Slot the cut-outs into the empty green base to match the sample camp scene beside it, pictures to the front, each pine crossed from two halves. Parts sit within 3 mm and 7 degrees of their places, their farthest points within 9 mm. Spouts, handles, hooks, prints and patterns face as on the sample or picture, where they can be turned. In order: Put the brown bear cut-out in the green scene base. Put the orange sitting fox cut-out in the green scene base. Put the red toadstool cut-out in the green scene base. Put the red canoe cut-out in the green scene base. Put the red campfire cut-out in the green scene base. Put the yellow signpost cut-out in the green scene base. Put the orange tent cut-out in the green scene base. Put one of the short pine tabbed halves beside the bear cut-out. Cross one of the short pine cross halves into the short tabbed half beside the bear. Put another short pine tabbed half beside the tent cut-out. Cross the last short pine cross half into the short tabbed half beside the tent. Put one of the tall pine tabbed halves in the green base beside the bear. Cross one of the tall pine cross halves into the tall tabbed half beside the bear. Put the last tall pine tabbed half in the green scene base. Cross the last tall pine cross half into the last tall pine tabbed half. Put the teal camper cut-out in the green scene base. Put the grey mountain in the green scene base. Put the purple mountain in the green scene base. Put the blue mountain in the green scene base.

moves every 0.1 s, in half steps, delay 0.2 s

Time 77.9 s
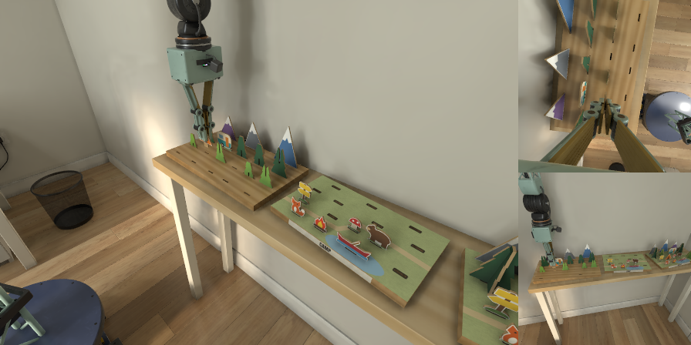C533 R460582436501600500431501427002e437384423

R577468431
R586490423
R587498421498504499500
R586500423
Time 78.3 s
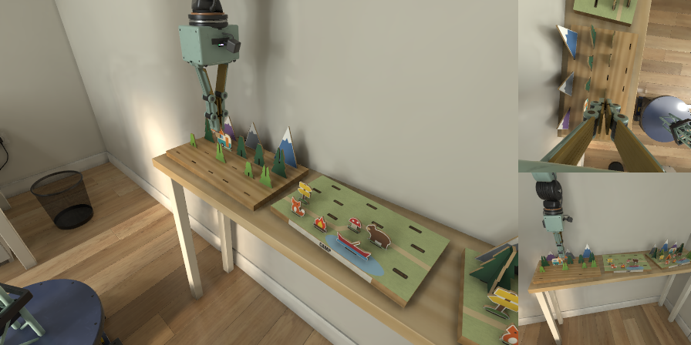C533 R474571423499600500431500428002e438374409

R586500423498504496500
R586498423498504496500
R584500422499504497500
R584502422498504496500
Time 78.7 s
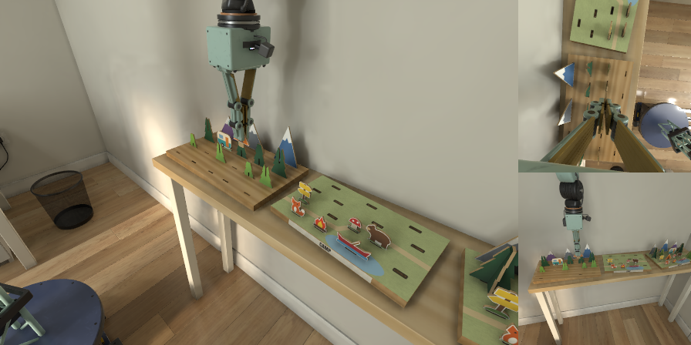C533 R491570407499600500429499430002e446378394

R586502423498504496500
R586498423498504496500
R586500423
R586502423499504495500
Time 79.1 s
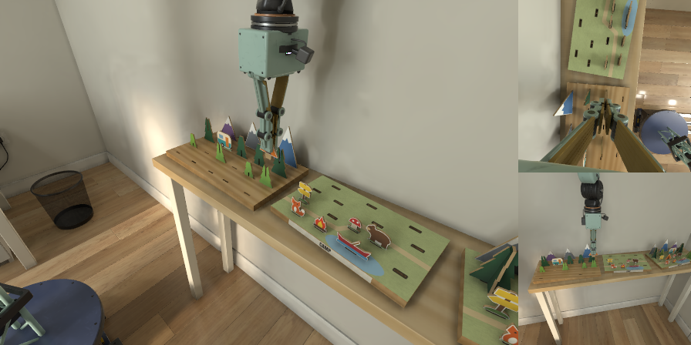C533 R509570392498600501427499432002e452383381

R586502423
R583506423
R582514425499502497500
R576532433
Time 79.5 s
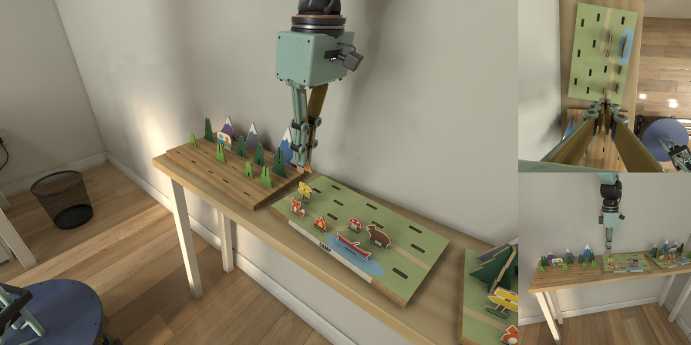C533 R527570375499600500426500433002e458389369

R561546445
R538554466
R517548487
R503534499
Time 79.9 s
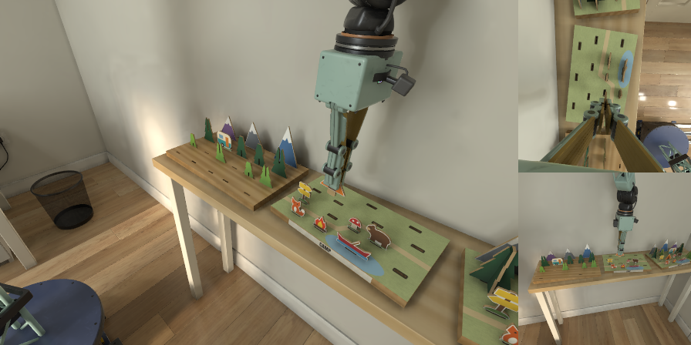C533 R541577362498600501425499434002e465402359

R499520502
hold
hold
R499500502
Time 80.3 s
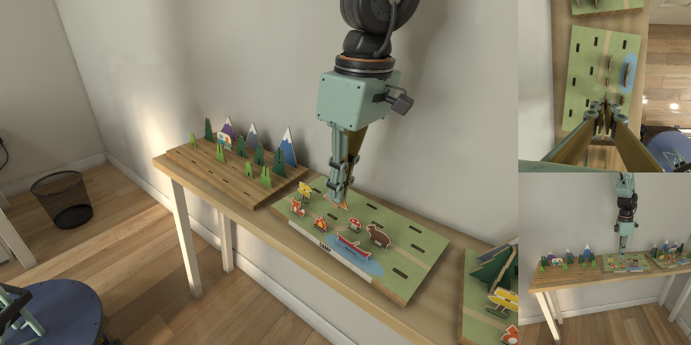C533 R542584362500600500425500434002e467408358

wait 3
R498512499
R499526497
R499534497
R501532498
